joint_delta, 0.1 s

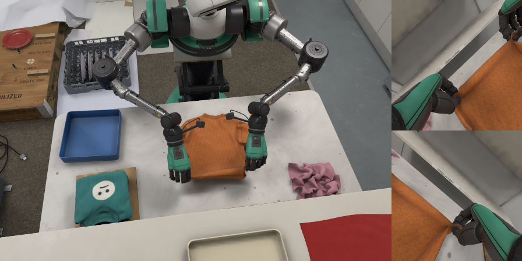R joints 95 46 -81 95 43 -56 54, 695 -148 68, 22 3 -97, 97 12 22, 0, tips 18 48 121, 20 61 126, 4 55 124, -13 52 121, -28 54 109. L joints 105 41 -94 98 45 -55 62, 674 94 68, 21 -4 -98, -96 18 -21, 0, tips 17 -47 121, 17 -61 127, 3 -53 125, -12 -48 122, -27 -50 110. Torso joints 121. Base. Camera 1137 -176 1093, -53 7 -85, 11 99 2

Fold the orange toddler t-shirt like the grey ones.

R500458495415545520441500t501520489i499480492m500495498r500501500 L499467489424551532446500t502478488i503525490m501507496r500500500l500500500 T501 B500500500
